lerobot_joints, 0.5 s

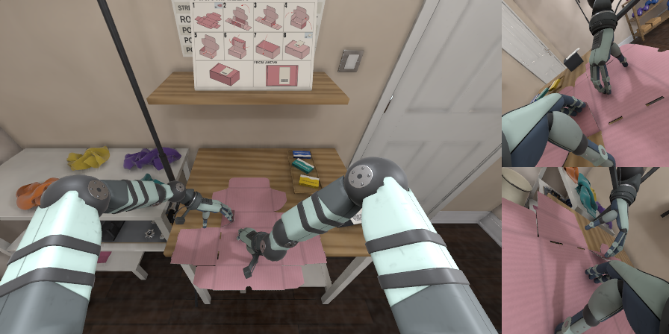R joints 108 2 34 111 12 33 -33, 445 14 793, 3 3 -100, 80 59 4, 81, tips 13 -12 102, 18 89 104, 3 90 105, -11 90 102. L joints 103 21 16 72 -29 -37 -69, 531 126 821, -16 -15 -98, -28 96 -10, 81, tips 13 11 103, 18 -88 104, 4 -89 105, -11 -90 102. Torso joints 716. Base. Head 0 42. Camera 135 0 1456, 74 0 -67, 0 -100 0
{"right_j1.pos": 108.2, "right_j2.pos": 2.4, "right_j3.pos": 34.0, "right_j4.pos": 110.6, "right_j5.pos": 11.8, "right_j6.pos": 33.2, "right_j7.pos": -33.4, "right_grip.pos": 100, "right_thumb_x.pos": 12.5, "right_thumb_y.pos": -12.4, "right_thumb_z.pos": 102.0, "right_index_x.pos": 17.7, "right_index_y.pos": 89.0, "right_index_z.pos": 104.3, "right_middle_x.pos": 3.5, "right_middle_y.pos": 89.5, "right_middle_z.pos": 105.4, "right_ring_x.pos": -10.5, "right_ring_y.pos": 89.9, "right_ring_z.pos": 102.2, "left_j1.pos": 103.1, "left_j2.pos": 20.6, "left_j3.pos": 16.4, "left_j4.pos": 72.4, "left_j5.pos": -28.7, "left_j6.pos": -37.0, "left_j7.pos": -69.1, "left_grip.pos": 100, "left_thumb_x.pos": 12.6, "left_thumb_y.pos": 10.5, "left_thumb_z.pos": 103.2, "left_index_x.pos": 17.9, "left_index_y.pos": -88.3, "left_index_z.pos": 104.2, "left_middle_x.pos": 3.6, "left_middle_y.pos": -89.4, "left_middle_z.pos": 105.0, "left_ring_x.pos": -10.5, "left_ring_y.pos": -90.1, "left_ring_z.pos": 102.1, "t1.pos": 715.8, "forward.pos": 0.0, "left.pos": 0.0, "turn_left.pos": 0.0, "pan.pos": 0.1, "tilt.pos": 41.9}

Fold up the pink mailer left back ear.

{"right_j1.pos": 106.6, "right_j2.pos": 2.3, "right_j3.pos": 33.3, "right_j4.pos": 109.8, "right_j5.pos": 10.9, "right_j6.pos": 33.8, "right_j7.pos": -34.1, "right_grip.pos": 93, "right_thumb_x.pos": 16.5, "right_thumb_y.pos": -6.4, "right_thumb_z.pos": 103.0, "right_index_x.pos": 17.8, "right_index_y.pos": 89.0, "right_index_z.pos": 104.3, "right_middle_x.pos": 3.4, "right_middle_y.pos": 85.5, "right_middle_z.pos": 106.8, "right_ring_x.pos": -10.6, "right_ring_y.pos": 89.9, "right_ring_z.pos": 102.2, "left_j1.pos": 104.5, "left_j2.pos": 13.8, "left_j3.pos": 11.4, "left_j4.pos": 68.7, "left_j5.pos": -31.2, "left_j6.pos": -38.7, "left_j7.pos": -80.6, "left_grip.pos": 100, "left_thumb_x.pos": 12.6, "left_thumb_y.pos": 10.3, "left_thumb_z.pos": 103.3, "left_index_x.pos": 17.7, "left_index_y.pos": -88.9, "left_index_z.pos": 104.2, "left_middle_x.pos": 3.5, "left_middle_y.pos": -89.4, "left_middle_z.pos": 105.9, "left_ring_x.pos": -10.5, "left_ring_y.pos": -90.1, "left_ring_z.pos": 102.1, "t1.pos": 714.9, "forward.pos": 0.1, "left.pos": 0.0, "turn_left.pos": 0.0, "pan.pos": 0.1, "tilt.pos": 41.9}
